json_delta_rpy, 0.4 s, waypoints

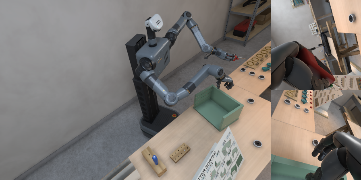R 588 51 243, -6 -3 -100, 72 69 -6, 40, tips 17 18 124, 26 75 124, 6 75 124, -15 75 121. L 567 382 284, 71 61 -35, -67 74 -9, 35, tips 26 -22 123, 26 -73 125, 6 -73 124, -14 -66 121. Base. Camera 668 -935 1187, -51 51 -69, 81 55 -20

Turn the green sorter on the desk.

{"right": {"position": {"x": 46.5, "y": -48.3, "z": 12.8}, "rotation": {"roll": -2.1, "pitch": 1.4, "yaw": -24.5}, "thumb": {"thumb_x": 0.2, "thumb_y": 0.2, "thumb_z": -0.4}, "index": {"index_x": 0.2, "index_y": 0.0, "index_z": 0.0}, "middle": {"middle_x": 0.0, "middle_y": 0.2, "middle_z": 0.1}, "ring": {"ring_x": -0.1, "ring_y": 0.3, "ring_z": 0.0}}, "left": {"position": {"x": 13.2, "y": 48.4, "z": 29.3}, "rotation": {"roll": -20.6, "pitch": 6.7, "yaw": 17.8}, "grip": 0.21, "thumb": {"thumb_x": 1.5, "thumb_y": -45.2, "thumb_z": -21.0}, "index": {"index_x": -3.1, "index_y": 31.7, "index_z": -11.3}, "middle": {"middle_x": 0.0, "middle_y": 14.9, "middle_z": -5.4}}}
